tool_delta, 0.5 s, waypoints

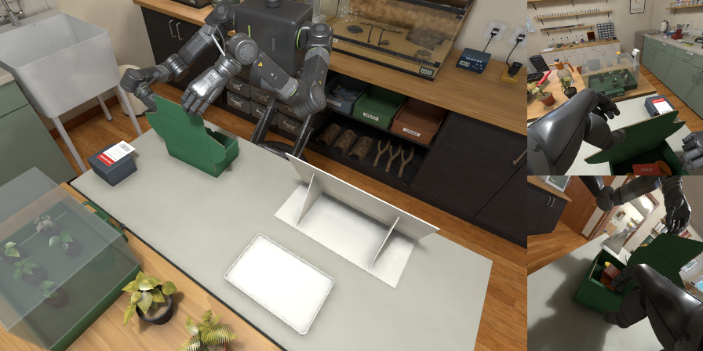R -346 769 963, 34 91 -23, 75 -41 -52, 46, tips 15 16 125, 23 77 125, 6 77 125, -10 40 66, -21 39 60. L -211 539 775, -49 85 21, 51 8 86, 29, tips 15 -25 124, 21 -69 125, 4 -70 125, -12 -70 121, -28 -71 110. Base. Camera 1660, 1 75 67, 100 -1 0

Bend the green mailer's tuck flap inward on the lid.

R501494512500500500499t500500500i500500500m500500500r500500500l500500500 L494507547503499502489t500493500i500507500m500508500r500508500l500508500 B500500500
